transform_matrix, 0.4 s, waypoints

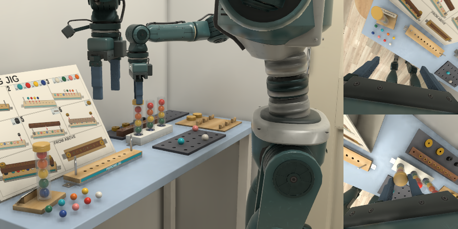R 438 -285 147, 0 0 -100, 39 -92 0, 37. L 399 122 250, 0 0 -100, 0 -100 0, 110. Base. Camera 48 1101 431, 19 -95 -23, -98 -20 0
right matrix: 0.920 0.391 -0.002 0.438 0.391 -0.920 0.002 -0.285 -0.001 -0.002 -1.000 0.147; gripper: 0.037
left matrix: 1.000 0.001 0.001 0.399 0.001 -1.000 0.000 0.122 0.001 0.000 -1.000 0.250; gripper: 0.110
base: 0.000 0.000 0.000

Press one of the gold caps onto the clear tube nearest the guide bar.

right matrix: 0.921 0.391 -0.001 0.438 0.391 -0.921 0.001 -0.285 -0.001 -0.001 -1.000 0.131; gripper: 0.026
